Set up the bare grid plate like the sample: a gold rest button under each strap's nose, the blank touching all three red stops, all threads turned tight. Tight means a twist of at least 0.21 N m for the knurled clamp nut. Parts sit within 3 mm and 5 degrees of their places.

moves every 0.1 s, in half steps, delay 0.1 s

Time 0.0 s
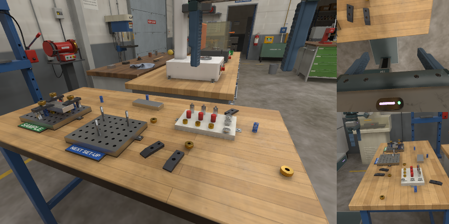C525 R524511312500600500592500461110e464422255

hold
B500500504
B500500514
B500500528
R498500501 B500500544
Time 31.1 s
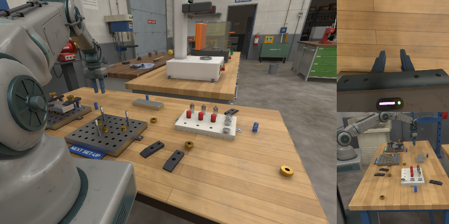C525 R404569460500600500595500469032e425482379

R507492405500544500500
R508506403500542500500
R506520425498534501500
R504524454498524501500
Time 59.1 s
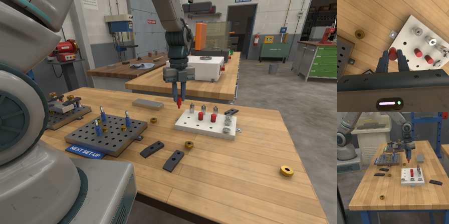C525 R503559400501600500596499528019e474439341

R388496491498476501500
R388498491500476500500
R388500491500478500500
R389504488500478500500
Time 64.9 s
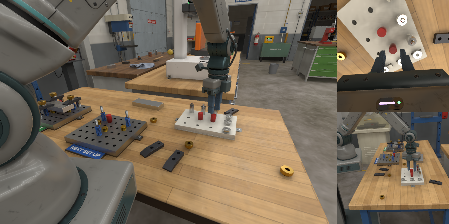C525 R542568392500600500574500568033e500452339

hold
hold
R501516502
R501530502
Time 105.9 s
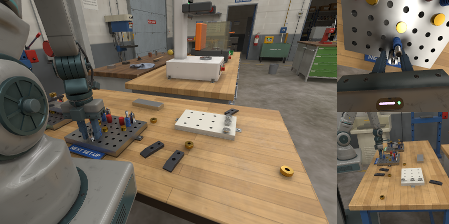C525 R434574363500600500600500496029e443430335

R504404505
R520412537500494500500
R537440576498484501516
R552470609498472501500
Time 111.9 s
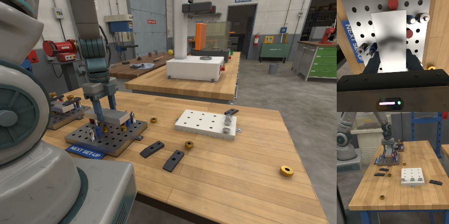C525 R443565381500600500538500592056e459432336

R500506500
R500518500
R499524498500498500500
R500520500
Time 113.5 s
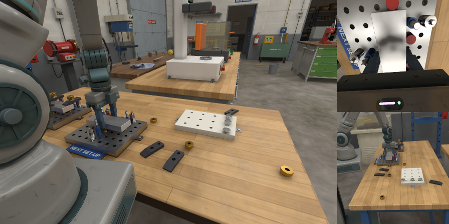C525 R443573382500600499538501593056e458436343

hold
hold
hold
R500502500502500499510
R500502500502500499505
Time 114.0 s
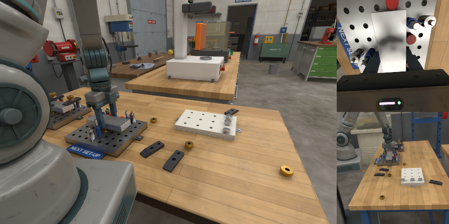C525 R443573382500600500538500593061e458436343

R500500500
R500488500
R502476499
R501460497
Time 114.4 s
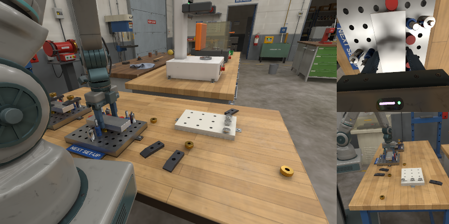C525 R443571383500600500538499593061e458435342

R499446498
R500428500
R503420497498502501500
R520426486498512501500
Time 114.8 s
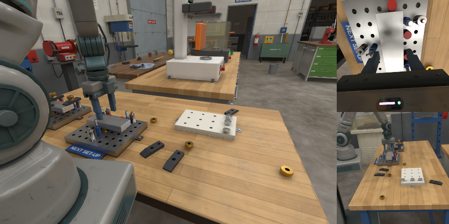C525 R443560382501600501538499593061e458429330

R540444474500526500495
R561470462500548500500
R570494454501566502495
R576510452501580502500
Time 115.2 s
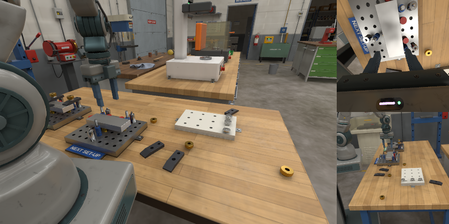C525 R451550377500600500558500581051e457424318

R576518452500586500495
R576526452500590500500
R574532453498590501500
R571538456500590500500
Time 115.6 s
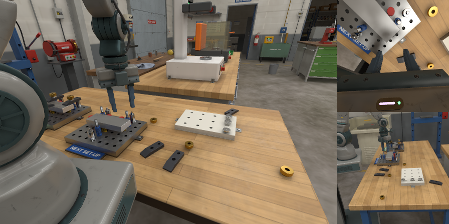C525 R466554367500600501594500534047e459424316

R567544458500588500500
R560556460500588500500
R554562467500588500500
R541566474499584498500
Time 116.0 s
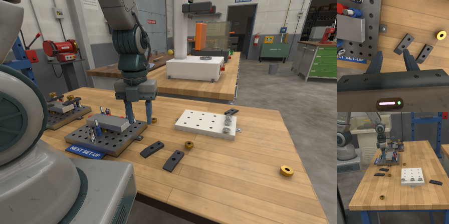C525 R479564359499600500596501473047e466428323

R528562483499576498500
R515552490500558500500
R507538495500540500500
R504520499500522500500
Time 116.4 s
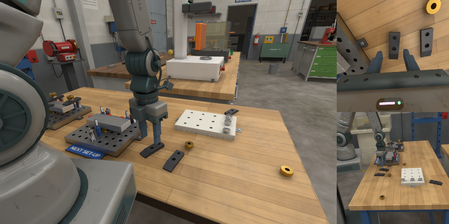C525 R484576356500600500573500432047e471433333

hold
R500500500
hold
hold
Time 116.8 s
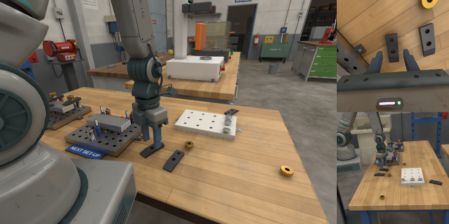C525 R485577356500600500569500427047e471434334

R500512500
R500524500
R500532500
R501530502
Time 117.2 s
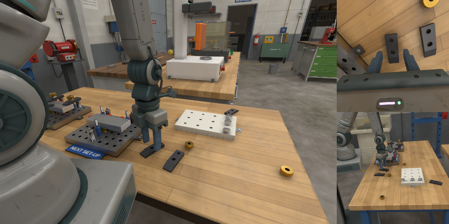C525 R485580356500600500569500427047e473437338

R500520500
hold
hold
R500498500500500500460
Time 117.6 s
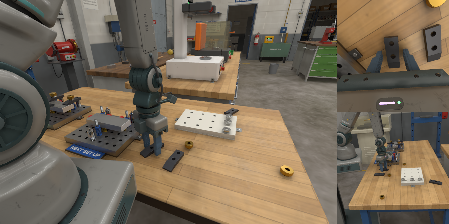C525 R485584356500600500569500427047e475439340

R500500500500500500460
R500500500500500500469
hold
R500498500
R500484500
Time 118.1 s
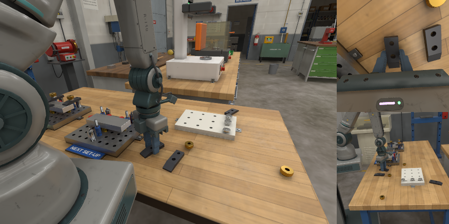C525 R485584356500600500569500427027e475439340

R499466503
R490436512500496500500
R479416525500490500500e447450432
R463410544500480500500e441454435
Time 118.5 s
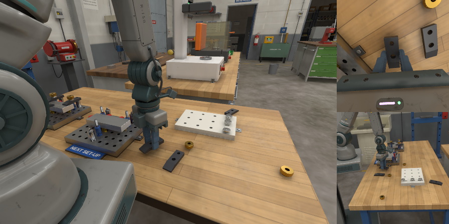C525 R483575357500600500570500428027e468431331

R452420559500472500500e447468451
R440436574500468500500e457482476
R434450580500466500500
R431466584500466500500
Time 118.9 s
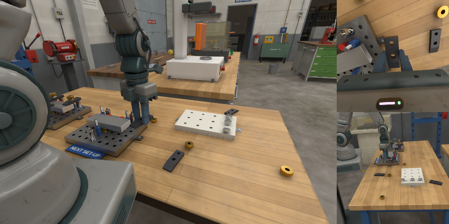C525 R473560369500600500582500443027e459427325

R431482584500470500500
R446502567500476500500
R464514546501484502500
R482514522503492501500
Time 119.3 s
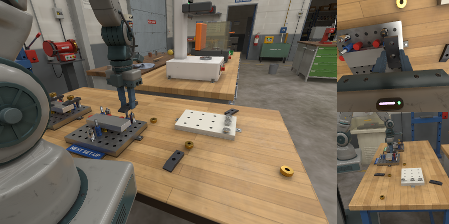C525 R461558384501600499592499460027e456429332

hold
hold
hold
hold
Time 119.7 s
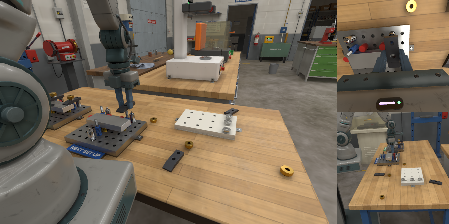C525 R460559386500600500592500462027e456430333

R499506498
R499514498
R499518498
R500514500
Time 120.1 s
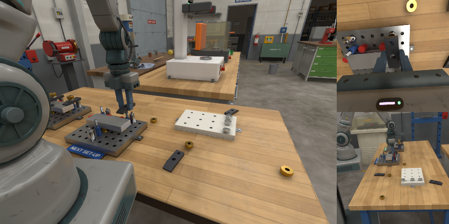C525 R460561386500600500592500462027e456431335

R500508500
hold
hold
hold
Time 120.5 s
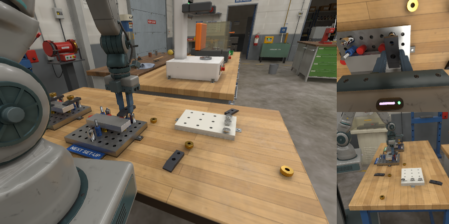C525 R460563386500600500592500462027e456431336

R500508500
R500518500
R500524500
R502520499
R502516499
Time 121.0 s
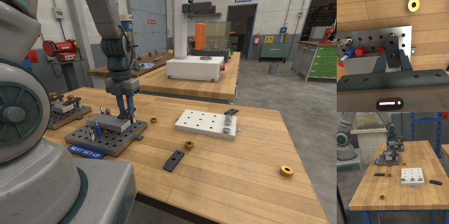C525 R460566386500600500592500462027e457433339

R500512500
R500506500
R500502500
R500500500500500500500
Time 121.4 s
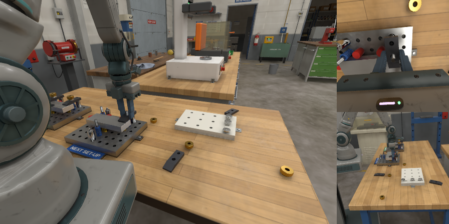C525 R460568386500600500592500462027e457434340

hold
hold
R500502500500500500510
hold
hold
